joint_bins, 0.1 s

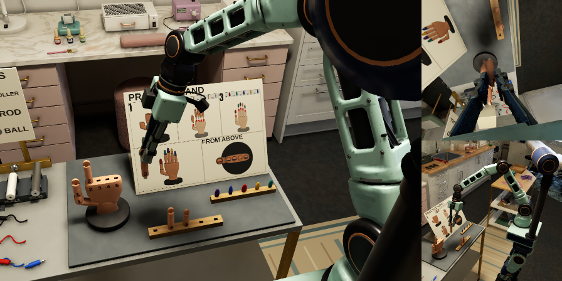R joints -9 32 19 96 10 46 -72, 501 298 258, -1 33 -94, -100 0 1, 16. Torso joints 439. Base. Camera -247 390 901, 74 -25 -63, -28 -96 5

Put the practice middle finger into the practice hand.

119 135 127 115 125 132 136 0 128 128 128 128
